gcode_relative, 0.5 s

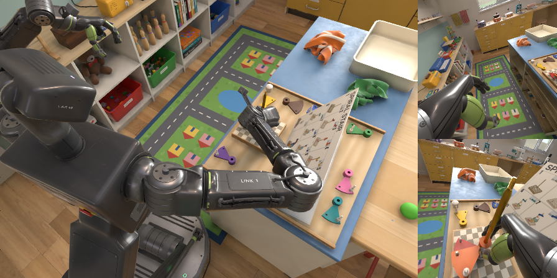R 531 -321 861, 29 27 -92, 69 -72 1, 23, tips 15 25 124, 24 62 125, 6 63 125, -10 43 56, -22 41 51. L 424 217 1147, 0 -34 -94, -100 0 -1, 63, tips 15 -8 125, 24 -86 126, 6 -86 125, -10 -40 66, -21 -39 59. Base. Camera -116 -433 1713, 47 27 -84, 40 -91 -6

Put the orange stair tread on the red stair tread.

T1 G91 G1 X0.1 Y0.2 Z-9.9 A0.0 B0.0 C0.0 S7.8
T2 G91 G1 X0.0 Y0.0 Z0.0 A0.0 B0.0 C0.0 S63.0
